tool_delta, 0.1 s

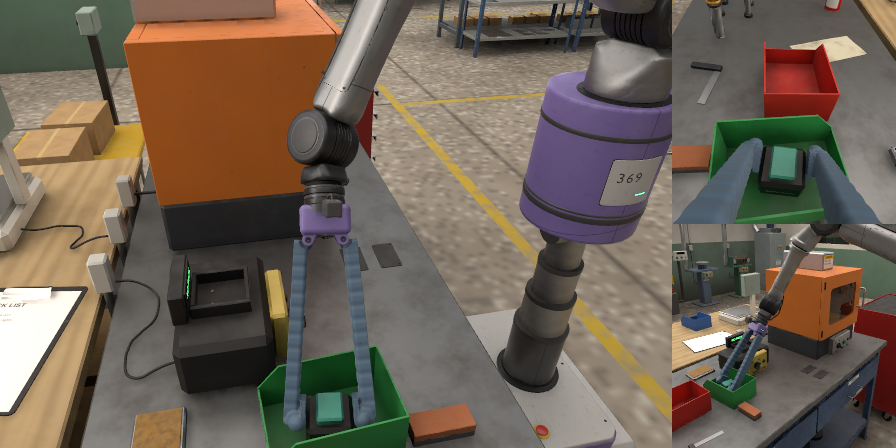R -8 639 468, 3 79 -61, -100 0 -5, 71. Camera 700, 0 55 84, 100 0 0

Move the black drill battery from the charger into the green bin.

R499499502500500500516
